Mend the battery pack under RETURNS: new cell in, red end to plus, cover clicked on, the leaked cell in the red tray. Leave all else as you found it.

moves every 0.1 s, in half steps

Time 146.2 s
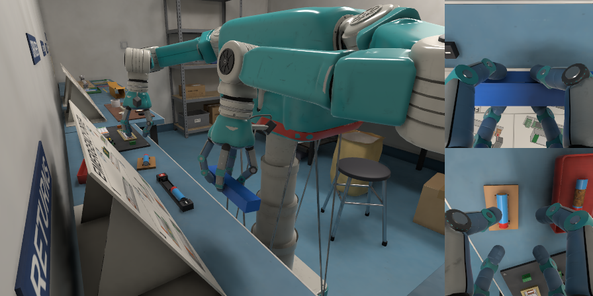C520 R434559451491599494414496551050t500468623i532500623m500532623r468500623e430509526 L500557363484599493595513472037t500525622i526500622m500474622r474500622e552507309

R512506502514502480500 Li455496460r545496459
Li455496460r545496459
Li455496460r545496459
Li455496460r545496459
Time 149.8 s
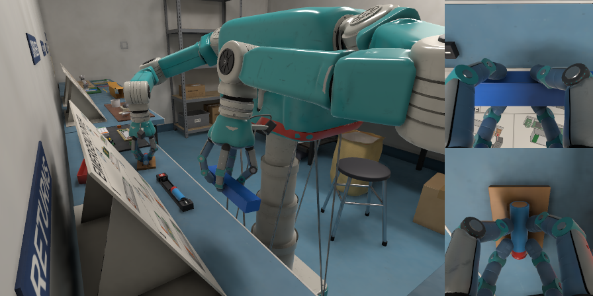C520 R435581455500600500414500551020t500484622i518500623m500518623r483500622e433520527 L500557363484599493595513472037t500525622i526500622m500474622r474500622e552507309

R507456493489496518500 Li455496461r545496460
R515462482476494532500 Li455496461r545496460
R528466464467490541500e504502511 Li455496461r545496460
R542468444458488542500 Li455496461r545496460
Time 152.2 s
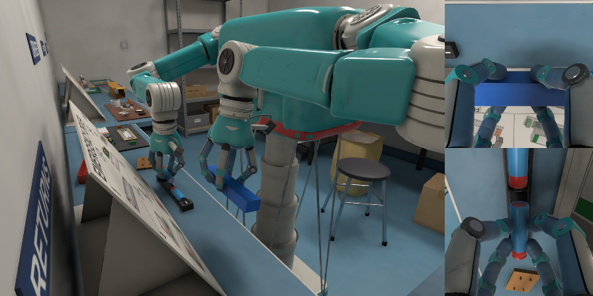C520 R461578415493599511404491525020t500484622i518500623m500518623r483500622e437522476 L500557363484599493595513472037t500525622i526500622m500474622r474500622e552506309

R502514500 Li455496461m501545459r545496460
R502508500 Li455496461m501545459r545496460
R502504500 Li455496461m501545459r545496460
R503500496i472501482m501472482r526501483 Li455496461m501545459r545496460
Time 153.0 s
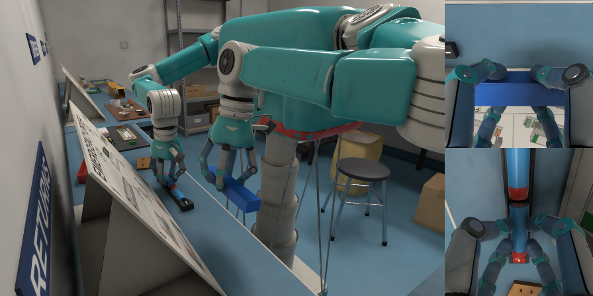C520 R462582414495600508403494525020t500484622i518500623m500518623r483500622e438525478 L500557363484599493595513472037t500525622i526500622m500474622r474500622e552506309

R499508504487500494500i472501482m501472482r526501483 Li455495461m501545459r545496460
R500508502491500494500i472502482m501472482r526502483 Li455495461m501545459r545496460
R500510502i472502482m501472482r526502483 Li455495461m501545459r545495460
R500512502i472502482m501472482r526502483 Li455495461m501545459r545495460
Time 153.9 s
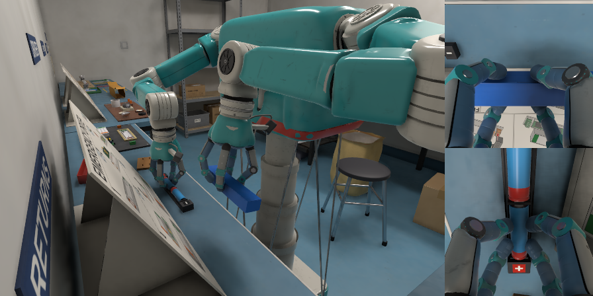C520 R462584414499600500403499525020t500484622i518500623m500518623r483500622e437527482 L500557363484599493595513472037t500525622i526500622m500474622r474500622e553507309

Ri472502482m501472481r526502483 Li455495461m501545459r545495460
R500502500i472502482m501472481r526502483 Li455495461m501545459r545495460
R500498500t500513494i478501488m501478487r521501488 Li455495461m501545459r545495460
Rt500504498i492501497m500492497r507501497 Li455495461m501545459r545495460
Rt500499500i501500500m500501500r499500500 Li455495461m501545459r545495460
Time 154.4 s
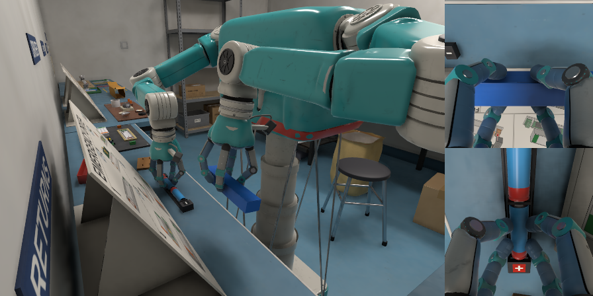C520 R461584414499600500403499525021t500484623i518500623m500518623r483500623e437527482 L500557363484599493595513472037t500525622i526500622m500474622r474500622e552507309

Rt500498500i502500500m500502500r498500500 Li455495461m501545459r545495460
R502498500t500497500i503500500m500503500r496500500 Li455495461m501545459r545495460
Rt500497500i503500500m500503500 Li455495461m501545459r545495460
Ri503500500m500503500r497500500 Li455495461m501545459r545495460
Li455495461m501545459r545495460
R500492500t500496500i504500500m500504500r497500500 Li455495461m501545459r545495460
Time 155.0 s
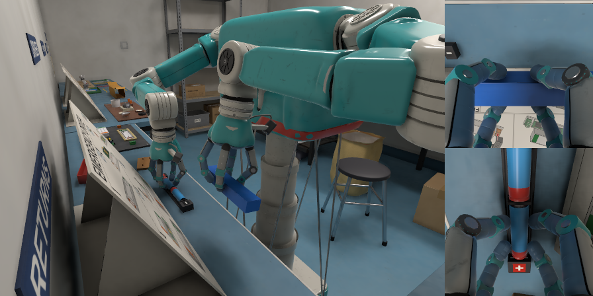C520 R461584414499600501403499525030t500479623i523500623m500523623r478500623e437527482 L500557363484599493595513472037t500525622i526500622m500474622r474500622e552506309

R500468500t500493500i506500500m500505500r494500500 Li455495461m501545459r545495460
R499442506t500495500i503500500m500503500r496500500 Li455495461m501545459r545495460
R491434529498500502500t500489500i510500500m500510500r489500500 Li455495461m501545459r545495460
R483440554495502503500t500485500i514500500m500515500r485500500 Li455495461m501545459r545495460
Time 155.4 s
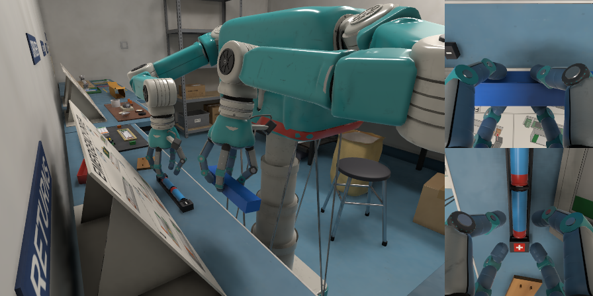C520 R461574417499600500403499525042t500472623i528500623m500528623r473500623e435523484 L500557363484599493595513472037t500525622i526500622m500474622r474500622e552506309

R476450579493502505500i513500500e470470580 Li455495461m501545459r545495460
R471456597493500507500r491500500 L499498506i455495461m501545459r545495460
R468460602492500509500i504500500 L483502526500500498500i455495461m501545459r545495460
R466460604494500509500 L463510550503500494500i455495461m501545459r545495460
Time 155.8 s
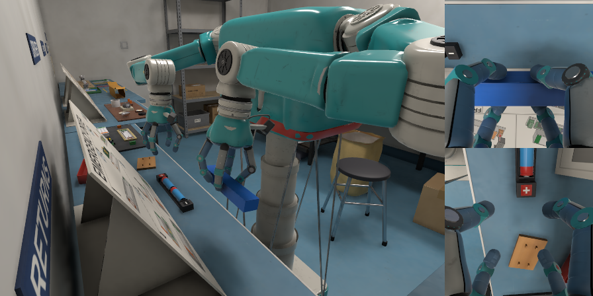C520 R454564436493600494404495526068t500459623i540500623m500541623r460500623e429516506 L499557366485599493595513472037t500525622i526500622m500474622r474500622e549508310

R466460602495500507500 L447516572503500492500i455495461m501545459r545495460
R469462596493500507500 L439518585503500492500i455495461m501545459r545495460
R477470577495500505500 L436518588503500492500i455495461m501545459r545495460
R485478554497502504500 L436518588503500492500i455495461m501545459r545495460
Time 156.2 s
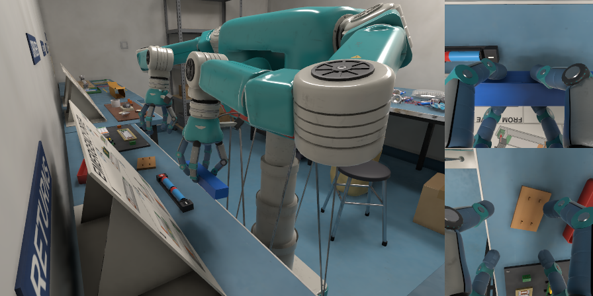C520 R447557456488599489404491526069t500459623i541500623m500541623r459500623e431508530 L486562383491600496596507473037t500525622i526500622m500474622r474500622e528514323

R491488527 L439522581503500494500i455495461m501545459r545495460
L447524574503500494500i455495461m501545459r545495460
L455526563505500497500i455495461m501545459r545495460
R502498500 L463526552506498499500i455495461m501545459r545495460
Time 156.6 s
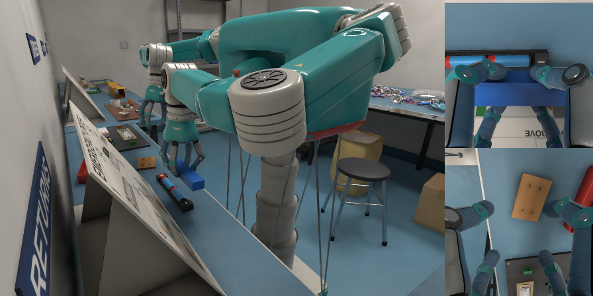C520 R446556460487599489404490527069t500459623i541500623m500541623r459500623e432506535 L474567399496600498596503473037t500525622i526500622m500474622r474500622e513518338

L466528547506498499500i455495461m501545459r545495460e478526545
L468530545504498499500i455495461m501545459r545495460
L471530542504498501500i455495461m501545459r545495460
L476524534504498501500i455495461m501545459r545495460
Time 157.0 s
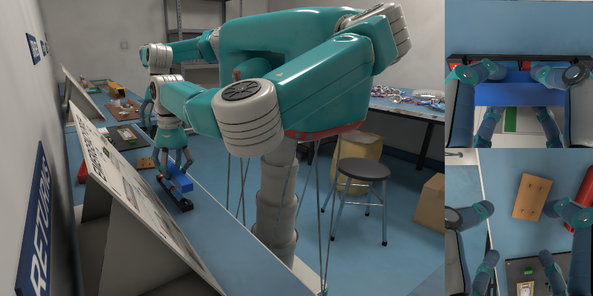C520 R446556460487599489404490527069t500459623i541500623m500541623r459500623e432506535 L467574408498600502597503475037t500525622i526500622m500474622r474500622e509522348

L488512520i455495461m501545459r545495460
L497502508502500500500i455495461m501545459r545495460
Li455495461m501545459r545495460
Li455495461m501545459r545495460
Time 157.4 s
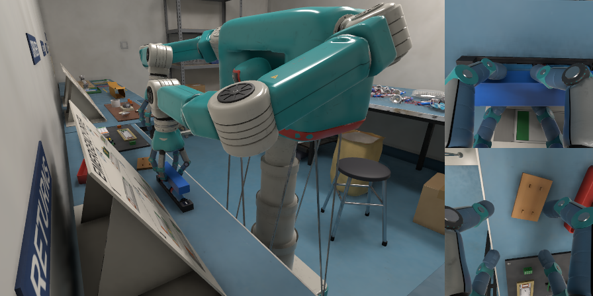C520 R446556459487599489404490527069t500459623i541500623m500541623r459500623e432506535 L465576412498600504597503475037t500525622i526500622m500474622r474500622e508523351

Li455495461m501545459r545495460
Li455495461m501545459r545495460
Li455495461m501545459r545495460
L504496501i455495461m501545459r545495460
Li455495461m501545459r545495460
Li455495461m501545459r545495460
Li455495461m501545459r545495460
Li455495461m501545459r545495460
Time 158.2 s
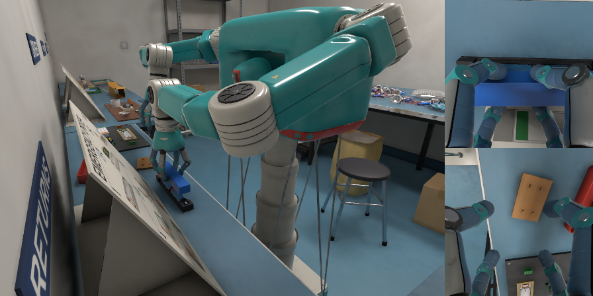C520 R446556460487599489404490527069t500459623i541500623m500541623r459500623e432506535 L465576412498600504597503475037t500525622i526500622m500474622r474500622e508523350

L500502500i455495461m501545459r545495460
L498512500i455495461m501545459r545495460
L498520502i455495461m501545459r545495460
L498520502i455495461m501545459r545495460
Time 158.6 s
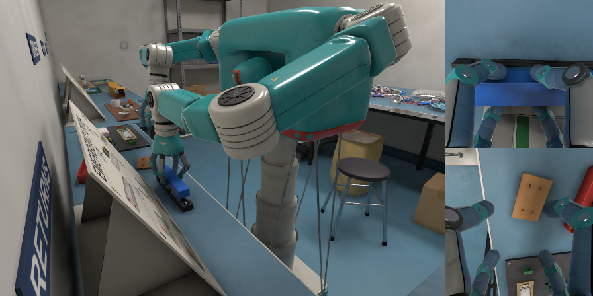C520 R446556460487599489404490527069t500459623i541500623m500541623r459500623e432506535 L464580412498600504597503475037t500525622i526500622m500474622r474500622e508524351

L500514500i455495461m501545459r545495460
L502510500i455495461m501545459r545495460
L502506502i455495461m501545459r545495460
L499502504i455495461m501545459r545495460
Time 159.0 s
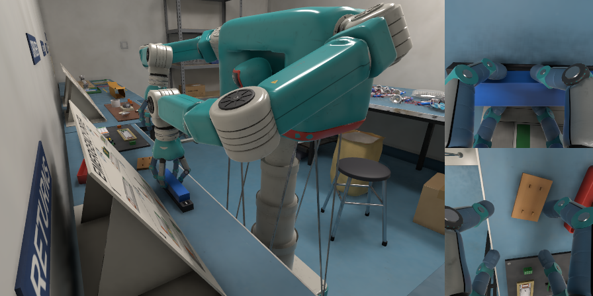C520 R446556459487599489404490527069t500459623i541500623m500541623r459500623e432506535 L464582412498600504597503475037t500525622i526500622m500474622r474500622e508525351

L497502504i455495461m501545459r545495460
L500504502498500500500t500473486i455495461m501545459r545495460
L502506500496500499500i455495461m501545459r545495460
L502508500496500497500i455495461m501545459r545495460
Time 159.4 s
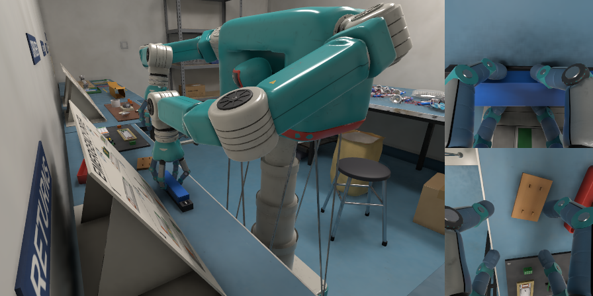C520 R446556460487599489404490527069t500459623i541500623m500541623r459500623e432506535 L464584412498600502597502475037t500525622i526500622m500474622r474500622e508526352

L502506502496500497500i455495461m501545459r545495460
L500506502i455495461m501545459r545495460
L500504500498500500500t500473485i455495461m501545459r545495460
Li455495461m501545459r545495460
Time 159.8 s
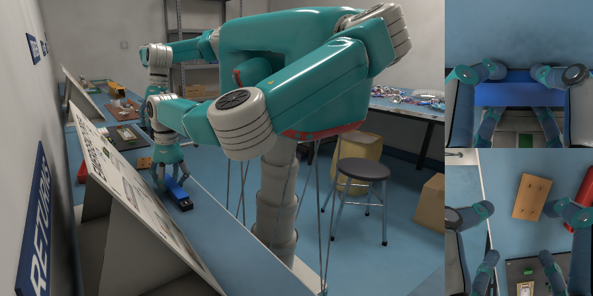C520 R446556460487599489404490527069t500459623i541500623m500541623r459500623e432506535 L464585413500600500597500475037t500525622i526500622m500474622r474500622e507526354

Li455495461m501546458r545495460
Li455495461m501546458r545495460
Li455495461m501546459r545495460
L502500500i455495461m501545459r545495460
L502508500i455495461m501545459r545495460
L502514500i455495461m501546458r545495460
L502520500i455495461m501545460r545495461
L502522500i455495461m501545460r545495461
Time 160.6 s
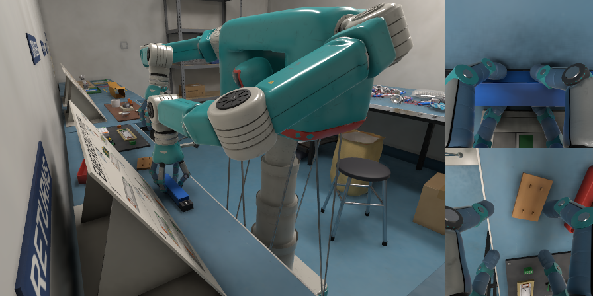C520 R446556460487599489404490527069t500459623i541500623m500541623r459500623e432506535 L464586413499600500597501475037t500525622i526500622m500474622r474500622e507526354

L502522498t500467477i455500462m500545462r545500462
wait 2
L502510500
L502500500t500474485i462500475m500538475r538500475
L502498500t500490496i485500494m500515494r515500494
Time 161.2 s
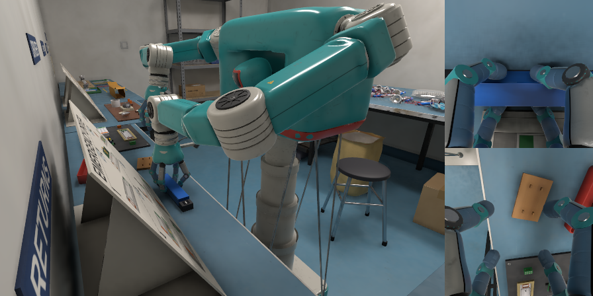C520 R446556460487599489404490527069t500459623i541500623m500541623r459500623e432506535 L464586413499600500597501475037t500524622i526500622m500474622r474500622e507526354

Lt500501500i501500500m500499500r499500500
Lt500502500i502500500m500498500r498500500
Lt500503500i503500500m500497500r498500500
Li502500500r498500500
Li502500500
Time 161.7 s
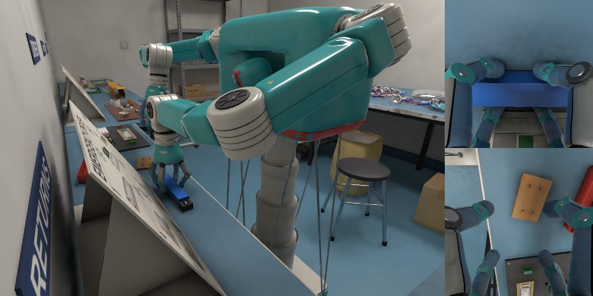C520 R446556460487599489404490527069t500459623i541500623m500541623r459500623e432506535 L464586413500600500597500475045t500529622i529500622m500470622r470500623e507526354

Lt500501500m500499500
L500492500t500504500i504500500m500495500r496500500
L500470502t500511501i510500500m500489500r488500500e498494498
L504444503i510500500e495482493
L516428501501502506500t500508501i508500501r492500501e500476478
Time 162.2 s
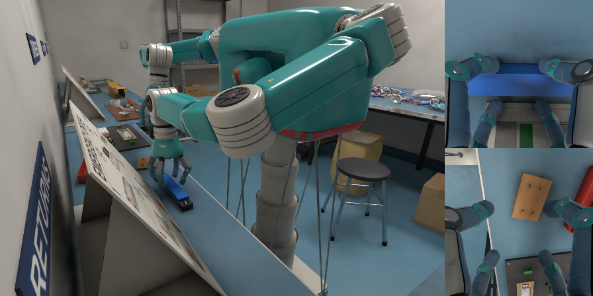C520 R446556460487599489404490527069t500459623i541500623m500541623r459500623e432506535 L464580413499600500597501475062t500537623i537500622m500463623r462500623e507524353

L530422501504502513500
L542416501505502519500r499500500
L551416501505502521500i501500500m500499501
L547430500505502517500
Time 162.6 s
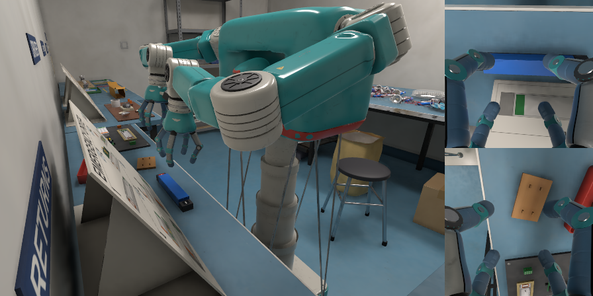C520 R446556459487599489404490527069t500459623i541500623m500541623r459500623e432506535 L471565413488599503596512474068t500541623i541500623m500460622r459500623e509518345

L535448500504502513500
L518472501
L506490501502500502500
hold
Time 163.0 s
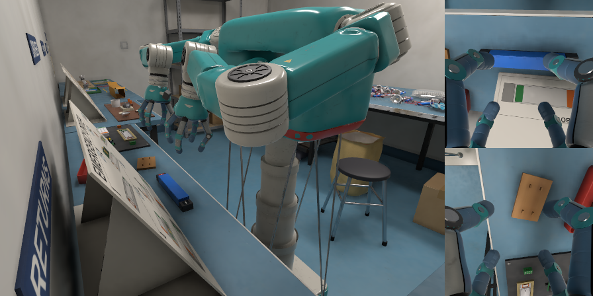C520 R446556460487599489404490527069t500459623i541500623m500541623r459500623e432506535 L476556413480598506594521473069t500541623i541500623m500459623r459500623e510516342

hold
hold
hold
hold
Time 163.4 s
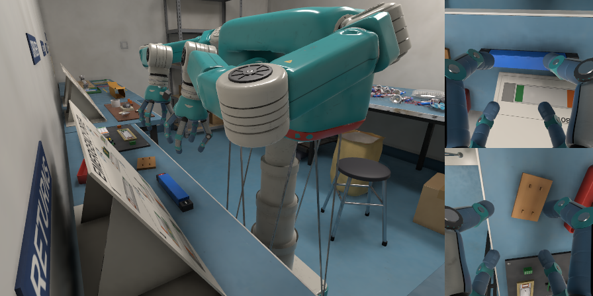C520 R446556460487599489404490527069t500459623i541500623m500541623r459500623e432506535 L476556413480598506594521473069t500541623i541500623m500459623r459500623e510516341

hold
hold
hold
hold
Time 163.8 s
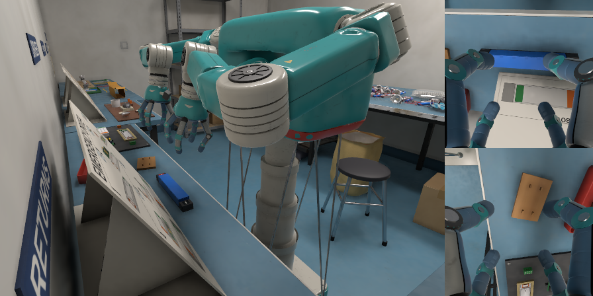C520 R446556460487599489404490527069t500459623i541500623m500541623r459500623e432506535 L476556413480598506594521473069t500541623i541500623m500459623r459500623e510516341

done
